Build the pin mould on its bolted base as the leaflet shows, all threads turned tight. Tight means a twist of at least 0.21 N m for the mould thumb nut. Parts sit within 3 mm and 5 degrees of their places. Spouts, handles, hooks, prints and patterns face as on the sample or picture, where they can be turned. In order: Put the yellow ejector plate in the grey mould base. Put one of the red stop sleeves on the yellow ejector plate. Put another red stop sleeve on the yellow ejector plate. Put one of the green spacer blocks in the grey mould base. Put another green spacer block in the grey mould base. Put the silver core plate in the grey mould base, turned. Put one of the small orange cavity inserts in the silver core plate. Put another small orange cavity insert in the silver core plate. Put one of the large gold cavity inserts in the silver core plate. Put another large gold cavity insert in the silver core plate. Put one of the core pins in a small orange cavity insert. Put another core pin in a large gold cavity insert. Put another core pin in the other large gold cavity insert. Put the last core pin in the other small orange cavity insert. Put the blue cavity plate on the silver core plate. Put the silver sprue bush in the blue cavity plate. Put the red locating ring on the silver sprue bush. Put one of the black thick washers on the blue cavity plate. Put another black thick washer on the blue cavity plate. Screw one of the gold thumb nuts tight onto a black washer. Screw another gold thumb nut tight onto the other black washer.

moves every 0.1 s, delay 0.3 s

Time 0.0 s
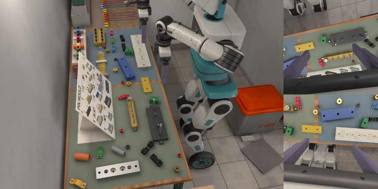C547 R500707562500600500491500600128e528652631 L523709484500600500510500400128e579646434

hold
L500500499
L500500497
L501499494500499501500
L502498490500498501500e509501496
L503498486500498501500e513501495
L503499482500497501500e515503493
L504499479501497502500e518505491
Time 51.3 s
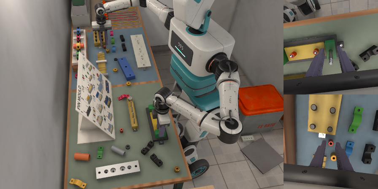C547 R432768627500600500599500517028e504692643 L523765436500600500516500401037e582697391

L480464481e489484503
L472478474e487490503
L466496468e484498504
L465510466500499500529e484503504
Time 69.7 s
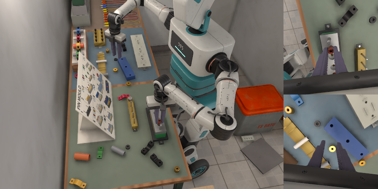C547 R458756579500600499581499442034e501689641 L521754444500600500401500484017e576693392

R476508543501509500500
R477511540501508501500
R482514533500507501500
R488517523500505501500
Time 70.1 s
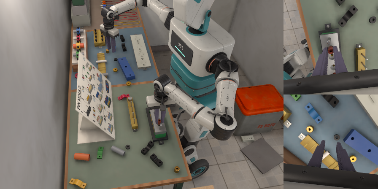C547 R447759599501600499573499432034e507692644 L521754444500600500401500484017e576693392

R493515512501503501500
R497511505501502501500
R499505501
R500501500500501500500
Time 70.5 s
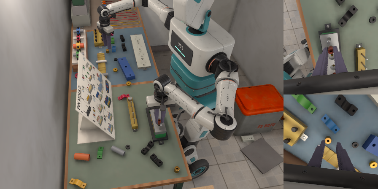C547 R439766614500600499565499424034e507692644 L521754444500600500401500484017e576693392

hold
hold
hold
R500506500 L500502501
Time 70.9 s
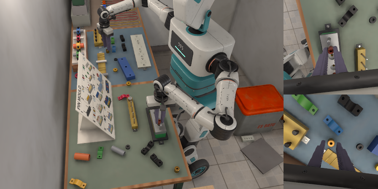C547 R438768615500600500563500423034e507692644 L521754444500600500401500484017e576693392

R501512500 L500505501
R501513500 L500508500
R500510500 L500508500
R500506500 L500507500
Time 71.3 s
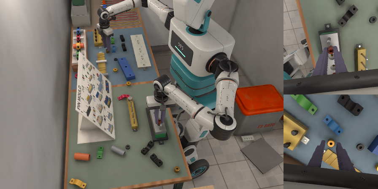C547 R438770615500600500563500423034e507692644 L521755444500600500401500484017e576693392

L500507500
hold
hold
hold
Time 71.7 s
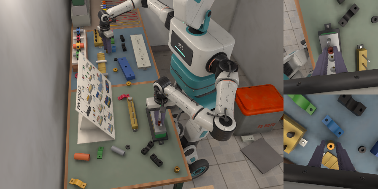C547 R438774615500600500563500423034e506693644 L521758444500600500401500484017e576695392

L500506500
L500508500
L500507500
hold
hold
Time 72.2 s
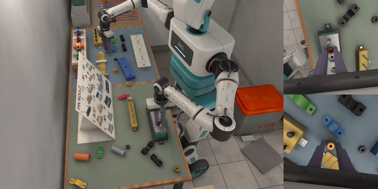C547 R438774615500600500563500423034e506693644 L521759444500600500401500484017e576695392

L500503500
R500500500500500500466 L500501500500500500510
L500500500500500500508
hold
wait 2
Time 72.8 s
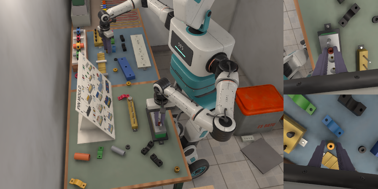C547 R438774615500600500563500423034e506693644 L521759444500600500401500484017e576696392

hold
R500499500 L500499500
R500495500 L500495500
R500488499 L500490499
R502478496 L500481497
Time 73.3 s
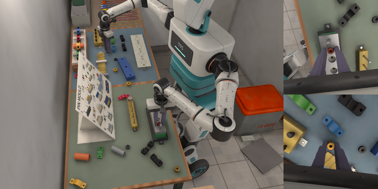C547 R438774615500600500563500423023e506693644 L521759444500600500401500484025e576696392

R504470490 L501473494
R509469479 L502476485
R514473468 L502484476
R518482459 L503498468
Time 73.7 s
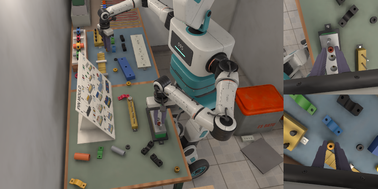C547 R439768614500600500563500423023e507693645 L521754443500600500401500484025e576694392

R520490455 L504509464
R520495455 L503516471
R520496455 L502519481
R520496455 L501515490
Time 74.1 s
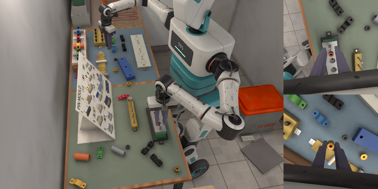C547 R445756598499600500563501423023e505691643 L522748431500600500401500484025e586692390

R520495455e481490485 L500510496
R520495456e479487482 L499505499
R518495458 L500502500
R515496465
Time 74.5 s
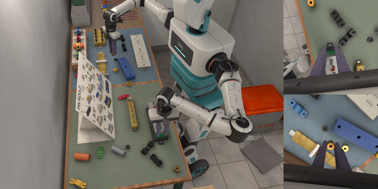C547 R453755581499600500563501423023e500690640 L523755424500600500401500484025e590694390

R512497473
R509499481
R505499488
R502499495
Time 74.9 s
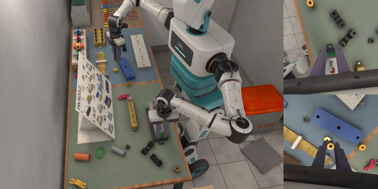C547 R461753563499600500563501423023e491685632 L523756424500600500401500484025e590695390

hold
hold
B499500501
B496500511
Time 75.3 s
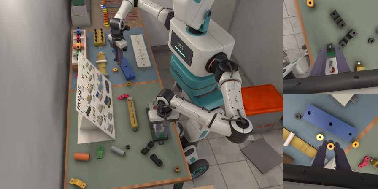C547 R464752557500600500563500423023e488683628 L523756424500600500401500484025e590695390

B491500529
R500499499 B486499544
L502500499 B484499550
B485500545
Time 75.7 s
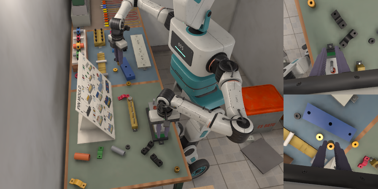C547 R464752556500600499564500423023e487684628 L525756424500600500402500483025e592695390

R500500500 B490500531
R500500500 B496500513
R499501501 L498500501
hold
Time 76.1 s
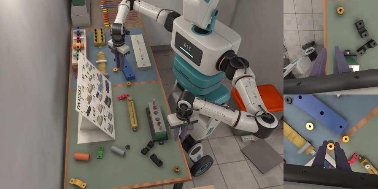C547 R467752542500600500574500433023e479683616 L546756420500600500405500469025e617695396

hold
hold
R501494499 L499502495
R502489497500499500500 L496505488500499500500
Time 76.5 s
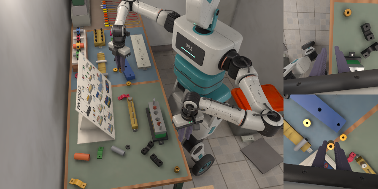C547 R467752540500600500576500435023e479684615 L549756419500600500406500467025e621695397

R507486489500498500500 L494510477500498500500
R514486479500497500500 L491514467500497500510
R521491468500496500500 L488517459500496500500
R526498461500495500500 L487518456500497500500
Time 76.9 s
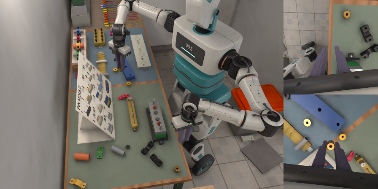C547 R468750539500600499576500435023e478683614 L548757417500600500406500466025e621695397

R528500457500494499500e485487455 L489516460499497500500
R529500456500494499500e488487452 L491513469499497501500
R528500457499495500500e492489451 L494508479
R529500457499495500500 L496504487499499500500
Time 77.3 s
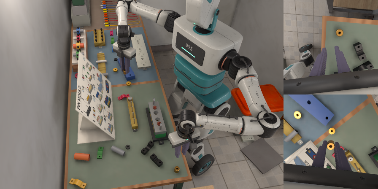C547 R477746526499600500580501440023e473679601 L543764400501600501408501462026e618697397

R528499457499495500500 L498502494
R528500457499495500500
R529500457500495499500
R529500457500495499500
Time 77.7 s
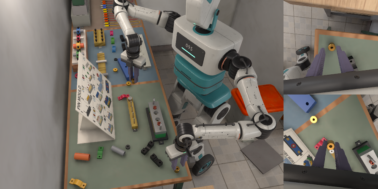C547 R489746507500600500585500447023e469673579 L540768390500600500409500459035e615699397

R528499456499495500500
R528500457499494500500e516498454
R528502459499494500500e519499456
R526506461499495500500e520502460
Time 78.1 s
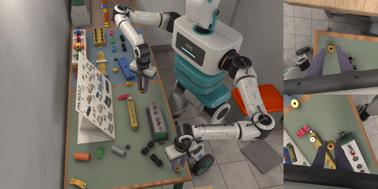C547 R502746488500600501589500454023e471672555 L540768389500600500409500459035e615699397

R520512469499496500500e516507469
R513516478499497500500
R506515489499498500500
R502511496
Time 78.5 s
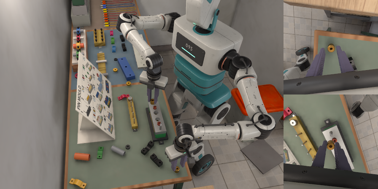C547 R515747469500600501592500462023e480672535 L540768389500600500409500459035e615699397

R500505499
hold
hold
R499503500 L500506499
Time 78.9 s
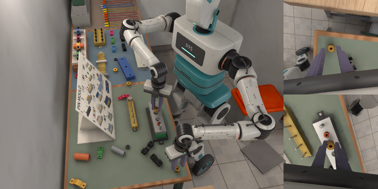C547 R518754463500600500594500465023e483676528 L540768389500600500409500459035e615699397

R499506499 L499511499
R499508499 L499512500
R499508499 L500511500
R500507500 L500506500500500501500
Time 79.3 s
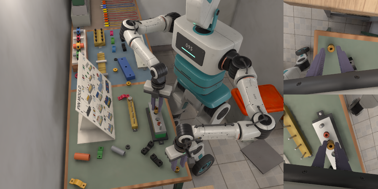C547 R518755463500600500594500465023e483676528 L540769389500600500409500459035e615699397

R500507500
hold
hold
hold
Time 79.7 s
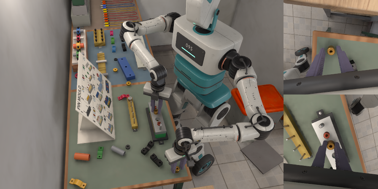C547 R518757462500600500594500465023e483678528 L540774389500600500409500459035e615701397

R500508500
R500511500
R500509500
hold
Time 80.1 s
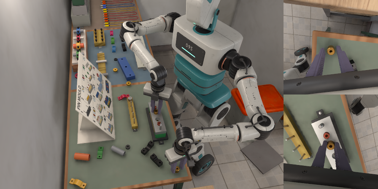C547 R518758462500600500594500465023e483678528 L540774389500600500409500459035e615701397

hold
R500504500
R500501500500499500510 L500501500500500500465
R500500500500499500508
R500500500500500500500
hold
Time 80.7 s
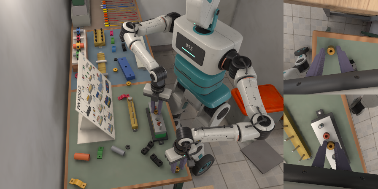C547 R518759462500600500594500465023e483679527 L540774389500600500409500459035e615701397

hold
hold
L499499500
R500495500 L499494500
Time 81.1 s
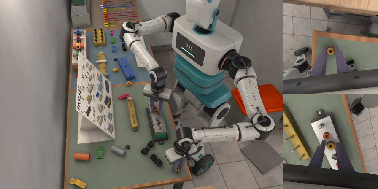C547 R518759462500600500594500465031e483679527 L540774389500600500409500459023e615701397

R500490501 L499487501
R496484503 L499476504
R491482506 L497466510
R480489512 L493463521e494487499
R471499518500500500485 L490466532e488485499
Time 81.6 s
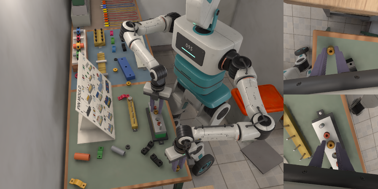C547 R518756463500600500594500465031e483678528 L540770390500600500409500459023e615700397

R463504522 L487473541e482491500
R460506524 L485479545e478493500
R461506524 L485482546e475493501
R464506523 L485482547
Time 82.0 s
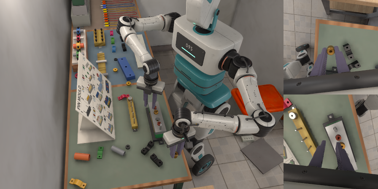C547 R508753469500600499594500465031e478675535 L537754401499600499409499459023e613695397

R469505519 L485483547
R476504515 L485484547
R483502509 L485486547
R490501505 L485491547
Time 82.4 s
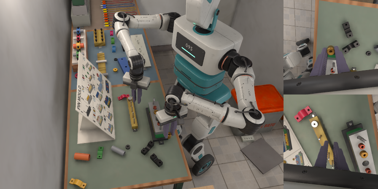C547 R489756480500600499594500465016e470678552 L529745424500600499409499459023e599691398

R496501503 L486503543e469498511
L488516536e475503510
L492524524501500500500
L496527512
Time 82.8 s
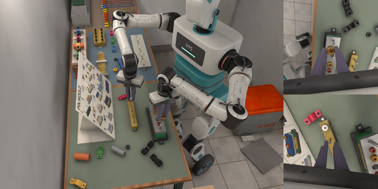C547 R484756483500600499594500465016e469679556 L523741442500600499409499459023e587689401

R500499499 L498522505
L499513501
R500500500 L500506500
hold
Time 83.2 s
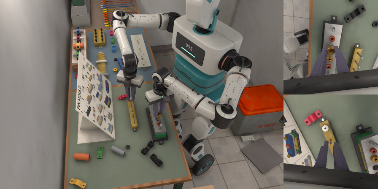C547 R484756483500600500594500465016e469679556 L520752451500600500409500458023e579693405

hold
hold
R500506500 L500502500
R500512500 L500505500
R500513500 L500507500
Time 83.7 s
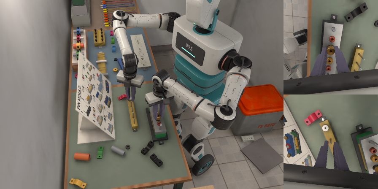C547 R484756483500600500594500465016e469679556 L520754452500600500409500459023e579695405

R500511501 L500508500
R500506500 L500507500
R500502500 L500506500
L500505500
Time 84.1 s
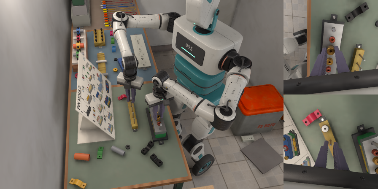C547 R484760483500600500594500465016e469681556 L520756452500600500409500459023e579696405

hold
hold
L500507499
L500510499
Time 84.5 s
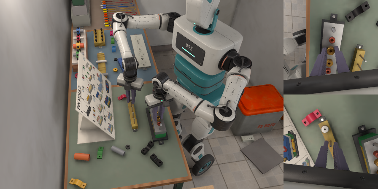C547 R484762483500600500594500465016e469681556 L520758452500600500409500459023e579697405

L500508500
L501506500
hold
hold
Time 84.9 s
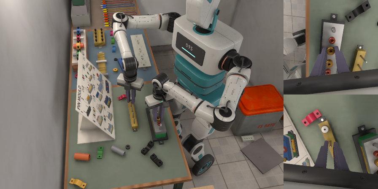C547 R484762483500600499594500465016e469682556 L520759452500600500409500459023e579697405

L501503500
R500500500501500500484 L501501500500500499510
L501500500500500500508
hold
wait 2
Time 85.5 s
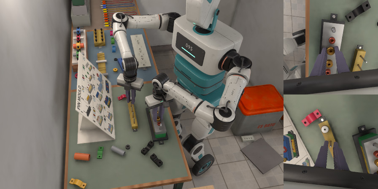C547 R484762483500600500594500465016e469682555 L520759452500600500409500458023e579697405

hold
L499499499
R500499500 L499495500
R500497500 L499489500
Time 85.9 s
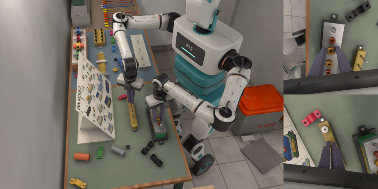C547 R484762483500600500594500465005e469681555 L520759452499600500409499459031e579697405

R500493500 L497484496
R500488500 L492482490
R501476499 L484491480
R504464498 L476501471
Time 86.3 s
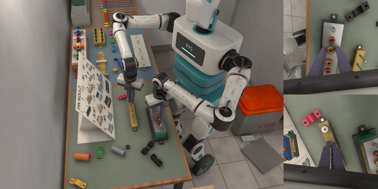C547 R484761483500600500594500465005e469681555 L520756451499600500409499459031e579695405

R513458495 L472507466e494499503
R524458491 L469508463500500500500e490497505
R535466487e512478481 L469508462
R542476484e514481476 L470508464
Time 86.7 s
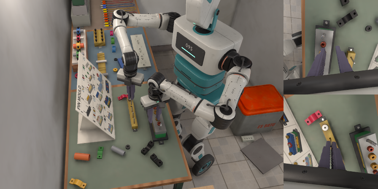C547 R485751483500600500594500465005e470676556 L513753443500600500409500459031e578694405

R546485482e515487472 L475507469
R546493482e516492471 L481506476
R536505486 L487504484
R524515490 L492503490
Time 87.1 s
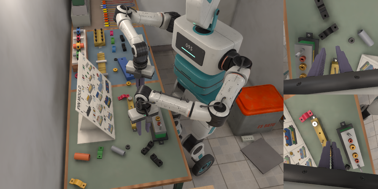C547 R500735477499600500594501465005e475667548 L499756427500600501409501459031e572694408

R512517495499500499500 L495501495
R505513499
R501507500
hold
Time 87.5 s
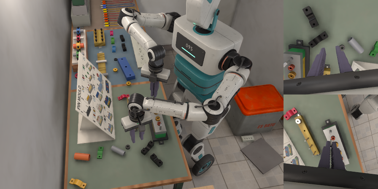C547 R516737471499600501594501465005e481666537 L493758419500600501409500459031e568694411

hold
hold
R499503500
R499506500
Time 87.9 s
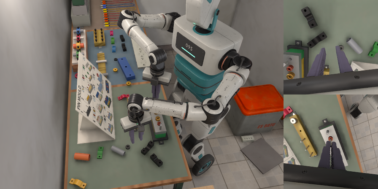C547 R517740471500600500594500465005e480667536 L493758419500600500409500459031e568694411

R500509500
R501512500
R501518500
R500523499
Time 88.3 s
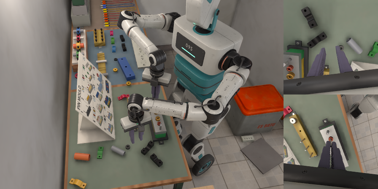C547 R517742471500600500594500465005e480668536 L493758419500600500409500459031e568694411

R499524500
R500521500
R500514500
R500508500
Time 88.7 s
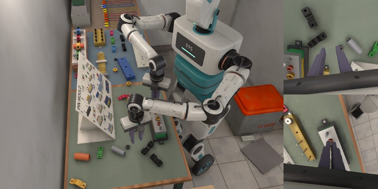C547 R517751470500600500594500465005e480672535 L493758419500600500409500459031e568694411

R500504500
hold
hold
R500501500500500500510
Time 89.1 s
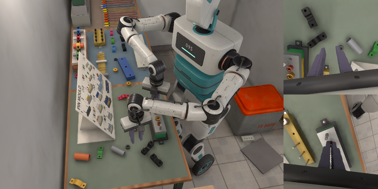C547 R517756470500600500594500465005e479675534 L493758419500600500409500459031e568694411

R500501500500500500508
hold
hold
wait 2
R500497500 L500500501
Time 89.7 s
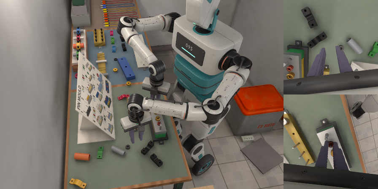C547 R517757470500600500594500465015e479675534 L493758419500600500409500459031e568694411

R500492500 L500500502
R499482502500498500500 L499500505
R498471504500496500500 L499500508
R495469512500494500500 L498499518
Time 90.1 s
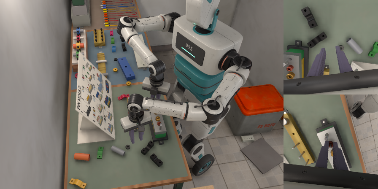C547 R517756470500600500594500465013e479675534 L493758419500600500409500459031e568694411

R489475524500493500500 L497498531
R484486535500492500500 L496497543500500500485
R481499543501492499500 L495497550
R479508546501491500500e485504546 L495497547
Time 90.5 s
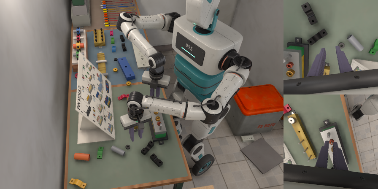C547 R515744474500600500596500472013e477669542 L492758425500600500409500459031e566695413

R479511546501491500500e487506549 L495498540
R480510546501491500540e490509551 L497498530
R479511546501491500540e494511552 L498499519
R479512546501491500540e498513553 L499499510
